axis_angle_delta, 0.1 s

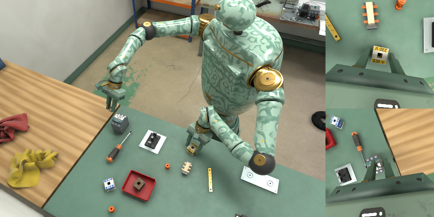R 678 -95 159, 41 23 -88, 51 -86 1, 22. L 373 218 31, 38 15 -91, 36 -93 -1, 54. Base. Camera 699 627 1006, -24 -57 -79, -91 42 -2

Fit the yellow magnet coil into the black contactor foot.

right position: 0.0 0.0 0.0; gripper: 1.7
left position: 0.0 0.0 0.0; rotation: -0.17 -0.03 -0.99 0.2
base: 0.0 0.0 0.0
